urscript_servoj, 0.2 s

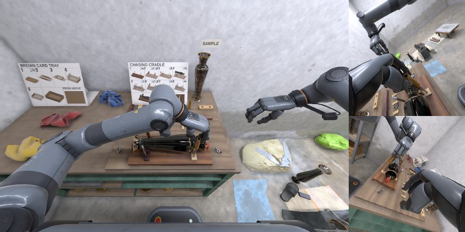R joints 1 85 9 104 133 -79 -67, 462 -352 219, 4 23 -97, 17 96 23, 30, tips 16 24 123, 26 71 124, 6 70 125, -13 40 67. L joints 48 38 -48 133 72 -70 1, 373 -91 205, -3 -11 -99, -1 99 -11, 2, tips 16 -37 124, 25 -62 125, 6 -48 123, -14 -43 56. Torso joints 627. Base. Head 0 47. Camera 130 0 602, 68 0 -73, 0 -100 0
servoj([0.0137, 1.4761, 0.1484, 1.8203, 2.3189, -1.3733, -1.1613]) # right
rq_move(175) # right
set_thumb([0.016, 0.024, 0.123]) # right
set_index([0.026, 0.071, 0.124]) # right
set_middle([0.006, 0.070, 0.125]) # right
set_ring([-0.013, 0.040, 0.067]) # right
servoj([0.8459, 0.6705, -0.8460, 2.3200, 1.2651, -1.2289, 0.0214]) # left
rq_move(249) # left
set_thumb([0.016, -0.037, 0.124]) # left
set_index([0.025, -0.062, 0.125]) # left
set_middle([0.006, -0.048, 0.123]) # left
set_ring([-0.014, -0.043, 0.056]) # left
set_torso([0.627])
set_base([0.000, 0.000, 0.0000])
set_head([0.0012, 0.8213])

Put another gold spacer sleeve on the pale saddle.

servoj([0.0128, 1.4762, 0.1492, 1.8207, 2.3191, -1.3732, -1.1613]) # right
set_index([0.026, 0.071, 0.125]) # right
servoj([0.7987, 0.6734, -0.8974, 2.3077, 1.2060, -1.1862, -0.0110]) # left
rq_move(255) # left
set_thumb([0.020, -0.055, 0.117]) # left
set_index([0.024, -0.045, 0.119]) # left
set_ring([-0.013, -0.042, 0.057]) # left
